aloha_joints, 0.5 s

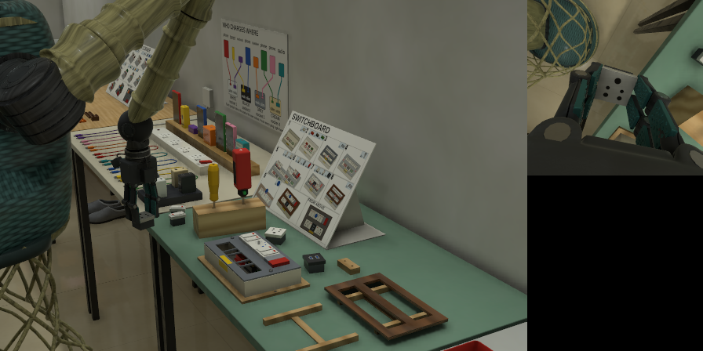R joints 122 -5 40 131 -97 -30 32, 419 70 103, 0 1 -100, 100 5 0, 46. Torso joints 833. Base. Camera -431 -1473 789, 60 73 -32, 77 -64 -2
[2.129, -0.088, 0.690, 2.288, -1.688, -0.526, 0.554, 0.41, 0.833, 0.000, 0.000, 0.000]

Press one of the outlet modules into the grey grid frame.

[2.068, 0.187, 0.642, 2.447, -1.896, -0.678, 1.398, 0.32, 0.834, 0.000, 0.000, 0.001]
